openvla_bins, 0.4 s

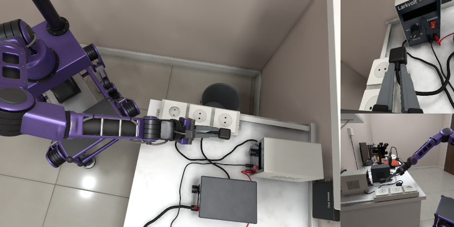R 151 64 864, 87 8 48, -15 98 11, 9. Camera 934, 0 -32 -95

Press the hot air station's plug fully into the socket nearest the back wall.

130 128 125 126 110 122 1
